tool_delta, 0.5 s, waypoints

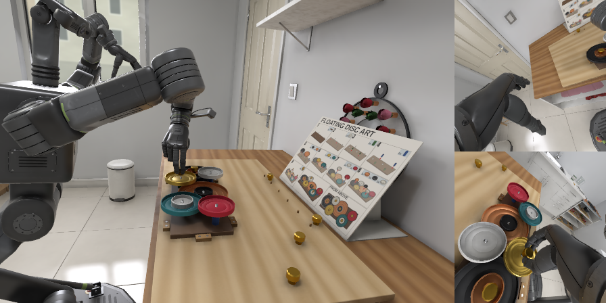R -130 277 740, 0 100 0, 2 0 -100, 19, tips 16 30 124, 24 64 125, 7 64 125, -10 43 56, -22 42 51. L -413 24 1062, 0 100 0, -89 0 -46, 96, tips 15 12 123, 21 -106 124, 4 -106 125, -13 -107 122, -28 -104 102. Base. Camera 372, 2 27 96, 100 -7 0

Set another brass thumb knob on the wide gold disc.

R500500505500500500485t501512496i499493498m500494498r500500500l500500500 L500500500 B500500500
